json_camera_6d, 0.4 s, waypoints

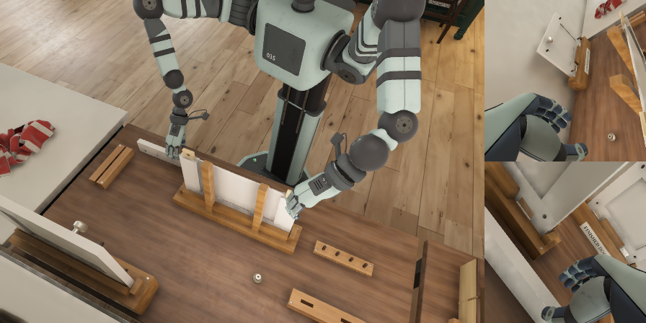R -230 -36 1144, -4 59 81, -33 76 -56, 40, tips 13 13 105, 18 66 106, 4 66 105, -11 66 102. L 139 100 719, -4 57 82, 94 -26 23, 35, tips 13 -16 104, 17 -63 105, 3 -63 106, -10 -63 102. Base. Camera 1007, 4 -58 -81
{"right": {"position": [-0.230, -0.036, 1.144], "rotation": [0.944, 0.286, -0.163, -0.327, 0.758, -0.565], "gripper": 0.040, "thumb": [0.013, 0.013, 0.105], "index": [0.018, 0.066, 0.106], "middle": [0.004, 0.066, 0.105], "ring": [-0.011, 0.066, 0.102]}, "left": {"position": [0.139, 0.100, 0.719], "rotation": [-0.348, -0.775, 0.527, 0.937, -0.265, 0.230], "gripper": 0.035, "thumb": [0.013, -0.016, 0.104], "index": [0.017, -0.063, 0.105], "middle": [0.003, -0.063, 0.106], "ring": [-0.010, -0.063, 0.102]}, "base": [0.000, 0.000, 0.000]}

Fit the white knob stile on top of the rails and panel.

{"right": {"position": [-0.229, -0.033, 1.146], "rotation": [0.943, 0.288, -0.167, -0.331, 0.755, -0.566], "gripper": 0.039, "thumb": [0.013, 0.014, 0.105], "index": [0.018, 0.064, 0.105], "middle": [0.004, 0.064, 0.106], "ring": [-0.011, 0.065, 0.102]}, "left": {"position": [0.139, 0.102, 0.719], "rotation": [-0.348, -0.776, 0.526, 0.937, -0.264, 0.230], "gripper": 0.035, "thumb": [0.013, -0.015, 0.104], "index": [0.017, -0.063, 0.105], "middle": [0.003, -0.063, 0.106], "ring": [-0.011, -0.063, 0.102]}, "base": [0.000, 0.000, 0.000]}
